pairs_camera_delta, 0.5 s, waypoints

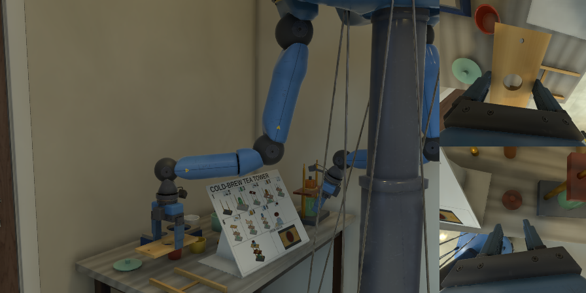R 391 241 1578, -34 86 39, 37 -26 89, 44. L -161 293 1216, 0 99 11, 79 7 -61, 85. Base. Camera 531, 0 -99 -11

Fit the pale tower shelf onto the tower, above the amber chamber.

R: position x=+0 y=+0 z=+0 | L: position x=+32 y=-69 z=+142 rotation rx=+0.5 ry=-2.4 rz=+0.1 grip=-11 | base forward=+0 left=+0 turn_left=+0.0
